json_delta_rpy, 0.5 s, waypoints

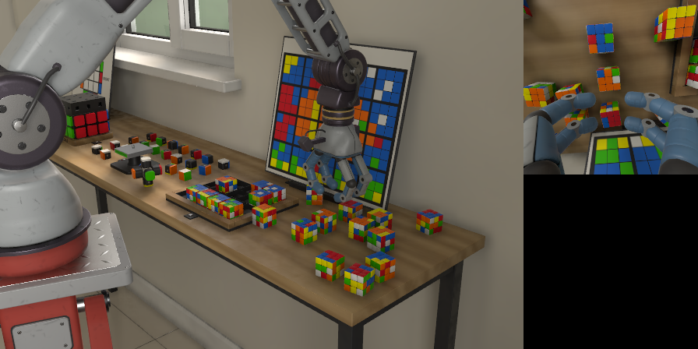R 408 -555 843, 1 0 -100, 96 29 1, 35, tips 18 -25 130, 18 25 131, -18 26 130, -18 -26 131. Base. Camera -568 -62 1286, 89 -31 -34, -34 -94 -2

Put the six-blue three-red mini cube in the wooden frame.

{"arm": {"position": {"x": -106.4, "y": -74.1, "z": -2.4}, "rotation": {"roll": -0.4, "pitch": 0.2, "yaw": -2.9}, "grip": 0.27, "thumb": {"thumb_x": 0.0, "thumb_y": 0.3, "thumb_z": 0.0}, "index": {"index_x": 0.0, "index_y": -0.3, "index_z": -0.1}, "middle": {"middle_x": 0.0, "middle_y": 0.1, "middle_z": -0.1}, "ring": {"ring_x": 0.0, "ring_y": 0.2, "ring_z": 0.0}}}
